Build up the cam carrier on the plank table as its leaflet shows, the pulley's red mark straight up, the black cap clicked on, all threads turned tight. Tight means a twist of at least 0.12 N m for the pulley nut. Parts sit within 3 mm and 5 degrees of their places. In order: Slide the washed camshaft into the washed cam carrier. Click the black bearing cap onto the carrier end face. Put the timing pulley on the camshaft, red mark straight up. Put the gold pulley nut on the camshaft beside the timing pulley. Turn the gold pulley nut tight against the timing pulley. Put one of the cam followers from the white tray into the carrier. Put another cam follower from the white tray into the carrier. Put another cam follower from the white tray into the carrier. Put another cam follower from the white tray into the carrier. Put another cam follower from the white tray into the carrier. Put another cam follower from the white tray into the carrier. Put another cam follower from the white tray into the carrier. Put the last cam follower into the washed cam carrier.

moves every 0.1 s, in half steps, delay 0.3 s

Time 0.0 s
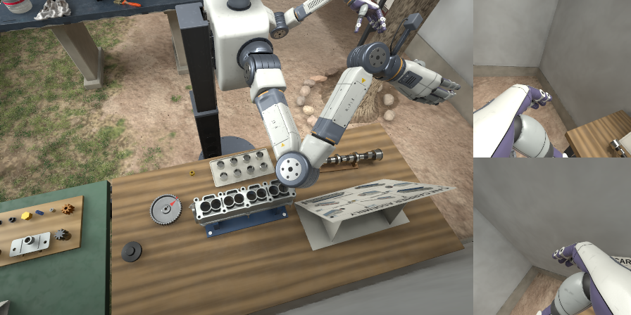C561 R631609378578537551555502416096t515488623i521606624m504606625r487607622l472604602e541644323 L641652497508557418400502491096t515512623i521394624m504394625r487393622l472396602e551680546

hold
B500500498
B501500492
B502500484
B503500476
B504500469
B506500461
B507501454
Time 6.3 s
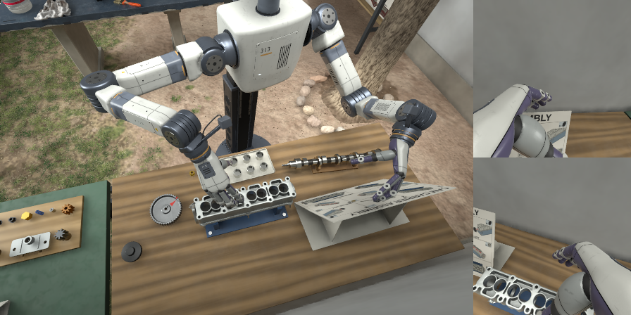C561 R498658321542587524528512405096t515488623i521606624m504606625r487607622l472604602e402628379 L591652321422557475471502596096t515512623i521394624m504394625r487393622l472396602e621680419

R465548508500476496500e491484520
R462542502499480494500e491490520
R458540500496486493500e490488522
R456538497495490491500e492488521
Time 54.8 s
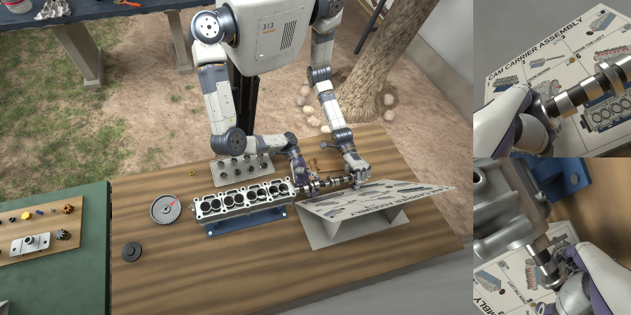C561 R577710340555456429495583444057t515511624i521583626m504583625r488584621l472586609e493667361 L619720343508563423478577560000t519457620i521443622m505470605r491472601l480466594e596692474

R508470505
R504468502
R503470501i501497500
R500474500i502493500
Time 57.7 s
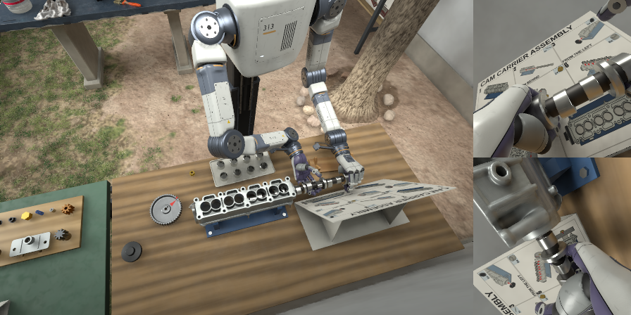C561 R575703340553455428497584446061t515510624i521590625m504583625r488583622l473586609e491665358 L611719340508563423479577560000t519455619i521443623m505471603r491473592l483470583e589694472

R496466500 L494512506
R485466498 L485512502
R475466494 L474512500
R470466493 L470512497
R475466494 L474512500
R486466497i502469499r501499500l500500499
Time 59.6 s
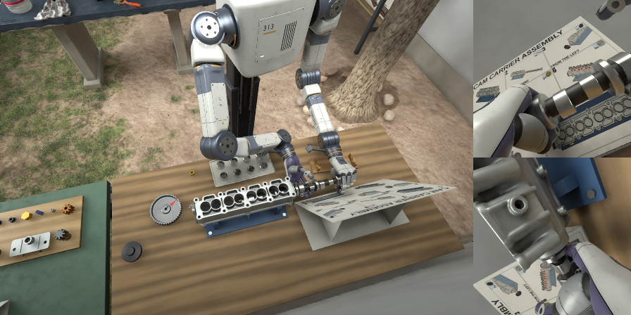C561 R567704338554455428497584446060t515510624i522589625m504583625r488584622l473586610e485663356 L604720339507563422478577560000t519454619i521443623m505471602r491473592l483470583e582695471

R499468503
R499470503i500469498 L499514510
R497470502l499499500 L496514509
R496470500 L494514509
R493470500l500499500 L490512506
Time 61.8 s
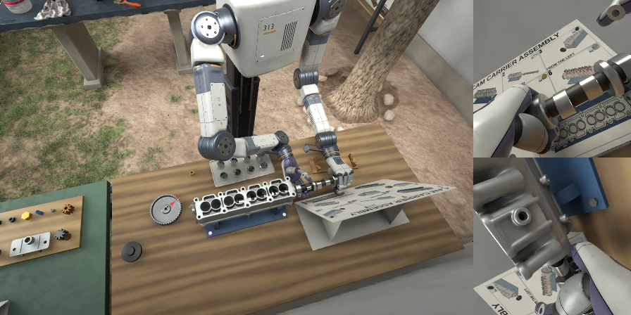C561 R565705337554456428496583445056t515510624i522580625m504583625r488584622l473586609e483663355 L601720338507563423478577560000t518454619i521443623m505472601r491472585l482469578e580695470

Ri499480498
R503482505i499481499
R500494504
R498510501i500482499 L489504505
R497520499 L486504504509500499500
R497526502i500489499l501500500 L480502503517502501500
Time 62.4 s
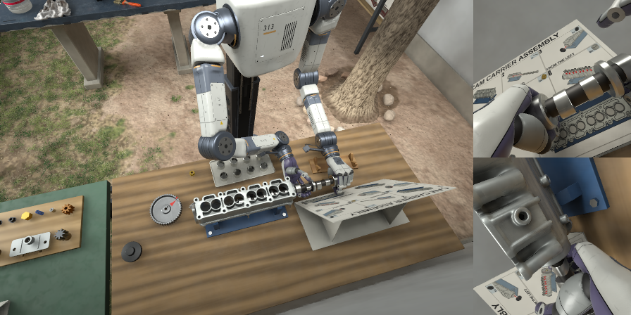C561 R565705337554456429495583445056t515510624i521580625m504583625r488584622l472586609e483663355 L601720338507563423478577560000t518454619i521443623m505472600r491472582l483469575e580695470

R495520503i499497499 L477502500524502504500
Ri499504500 L477500497524502504500
Ri500512501
Ri500515501
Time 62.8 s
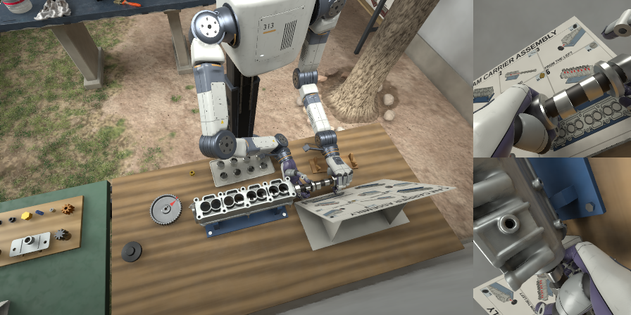C561 R565709337555455429495583444048t515510624i521565625m504583625r488584622l472586609e484665357 L599721339506568427477572565000t518454619i521443623m505472600r491472582l483469575e579695470

Ri500512500 L493494500503502498500
Ri500507500
hold
hold
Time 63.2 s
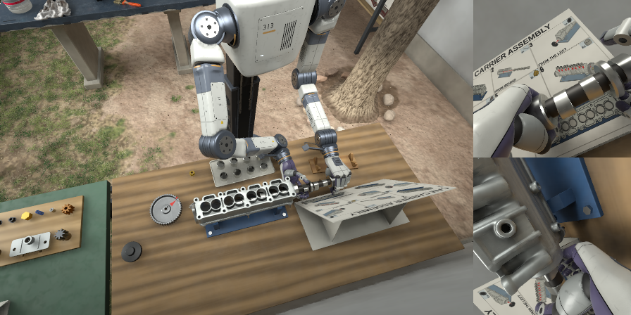C561 R565710337555456429495583444055t515511624i521578626m504583625r488584622l473586609e484665357 L598722339505574432475566571000t518455619i521443623m505472600r491472582l483469575e578695469

L497496499t500490496i500505499m500502498r500500498l500500499
L500498500t500499500i500499500m500501500r500499500l500501500
L500500500t500502500i500498500m500498501r500498501l499499501
Lt499503500i500496500m500496502r499498502
Lt497511502i500489501m500480511r498488516l498492514
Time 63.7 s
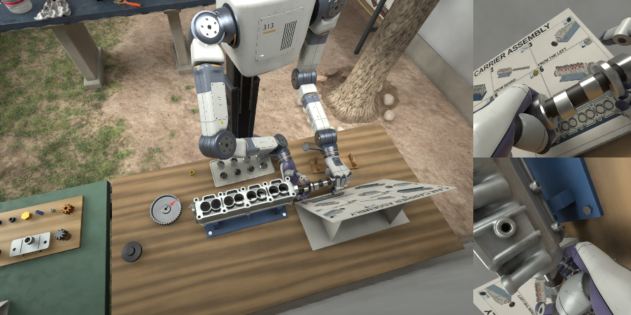C561 R565710337555456429494583444057t515511624i521583626m504583625r488584622l473586609e484665357 L598722339505574433475566571000t518455619i521443623m505472600r491472582l482469574e578695469

Lt495523503i500479501m500463518r497473530l495476529
Lt495527503i500481501m499459516r497473529l494468529
Lt497517502i500485501m499477510r499475518l495473517
Lt499505501i500491501m499488505r499482510l497479506
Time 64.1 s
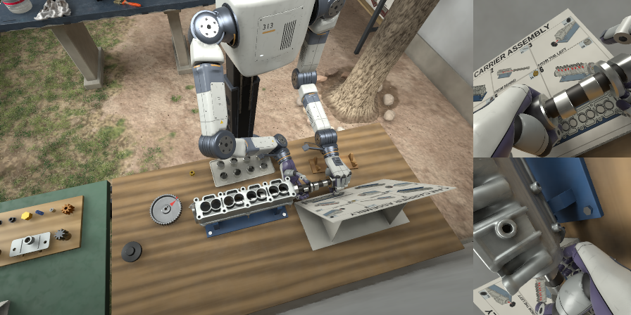C561 R564710337555456429495583444057t515511624i521583626m504583625r488584622l473586609e484665357 L598721339505574433476566571000t519461620i521436623m505465605r491468587l481467578e578695469

Lt500498501m500496504r500484506l498488502
Lm500497502r500489503l499491501
Li500499500l499494501
Li500501500m500499500r500497500
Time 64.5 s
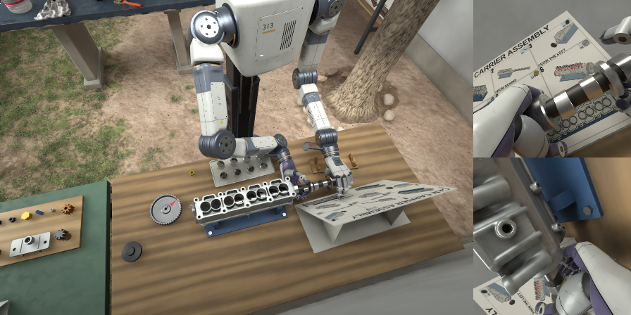C561 R564710337555456429495583444057t515511624i521583626m504583625r488584622l473586609e484665357 L598721339505574433477566572048t514485624i521416625m504427623r488435618l474433608e579695469

hold
Li500503501l500499500
Li500503501
Li500504500
hold
Li500503500
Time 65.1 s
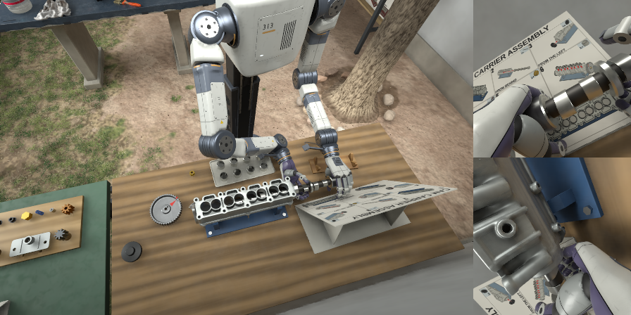C561 R564710337555456429495583444057t515511624i521583626m504583625r488584622l473586609e484665357 L598721339505575433477566572048t515483625i521416625m504424625r488424621l473422610e579695469

Li500504500
hold
L500500500506500501500
L499500506517500504500
L498500508528500507500
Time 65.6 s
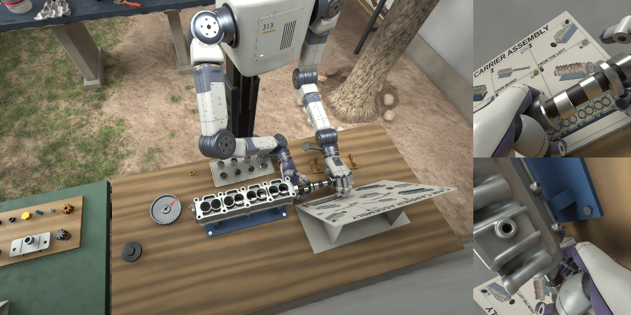C561 R564710337555456429495583444057t515511624i521583626m504583625r488584622l473586609e484665357 L598722339505575434477565572045t515483625i521421626m504424625r488424621l473421610e579695469

L496500509533500508500
L496502509539500509500e526496482
L497502511540498508500e542494477
L500502512540498508500e555492471
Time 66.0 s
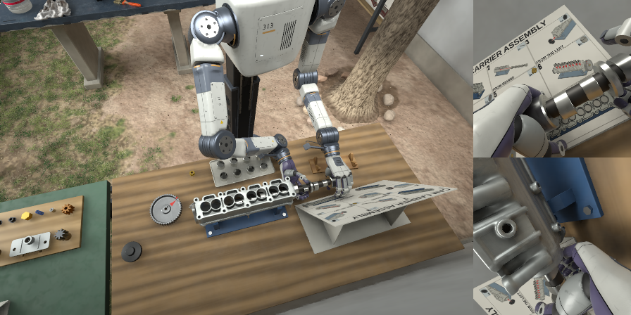C561 R564710337555456429495583444057t515511624i521583626m504583625r488584622l473586609e484665357 L597722340503581441475558578044t515483625i521423626m504424625r488424621l473421610e579695469

L502500511540498508500e558490464
L502500508536500509500e554488462
L501500506530500507500e546488467
L500502504519500505500
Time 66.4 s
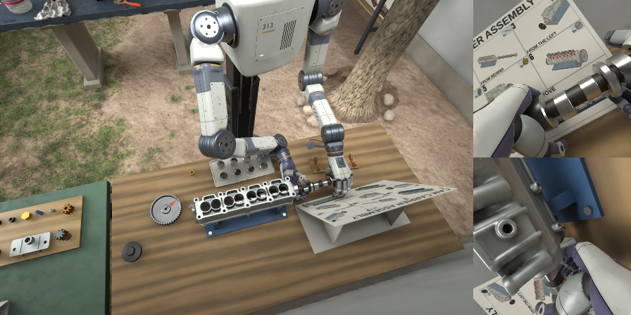C561 R564710337555456429495583444057t515511624i521583626m504583625r488584622l473586609e484665357 L596723343499593463472535589044t515483625i521423626m504424625r488424621l473421610e586694465

hold
hold
hold
Lt500495500i500506500m500505500r500504500l500503500
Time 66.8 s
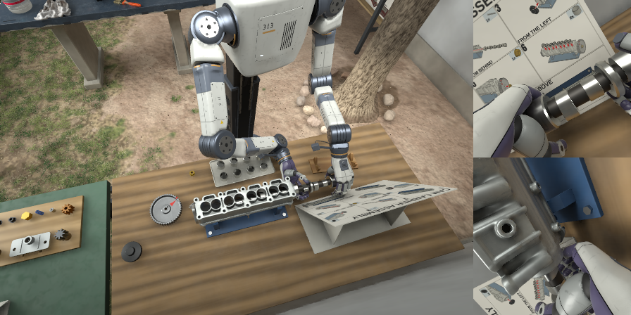C561 R565710337555456429495583444057t515511624i521583626m504583625r488584622l473586609e484665357 L597723345494598482470515594044t515483625i521423626m504424625r488424621l473421610e594692459

hold
Lt500495500i500506500r500504500l500503500
Lt500495500i500506500m500505500r500504500l500503500
Lt500495500i500506500r500504500l500503500
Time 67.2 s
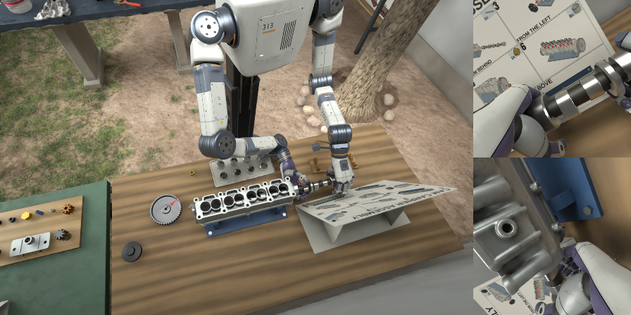C561 R564710337555456429495583444057t515511624i521583626m504583625r488584622l473586609e484665357 L597723345494598483470514594039t515480625i521426626m504426625r488426621l473423610e594692458

Lt500495500i500501500m500505500r500504500l500504500
Lt500495500m500505500r500504500l500504500
Lt500495500r500504500l500504500
Lt500501500m500505500r500504500l500505500
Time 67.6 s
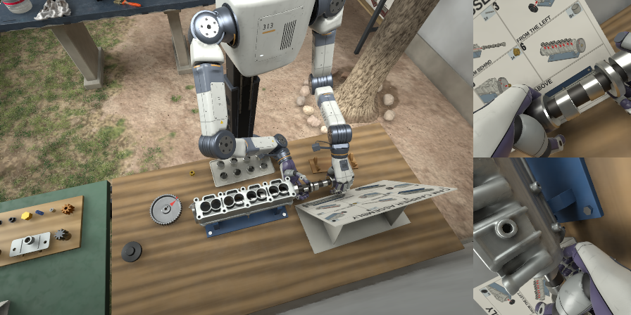C561 R564710337555456429495583444057t515511624i521583626m504583625r488584622l473586609e484665357 L597723345494598483470514594027t515475625i521434626m504432625r488431621l472427610e594692458

Lm500505500r500504500l500505500
Lm500505500r500504500l500506500
Lm500505500r500504500l500506500
Lm500505500r500504500l500506500
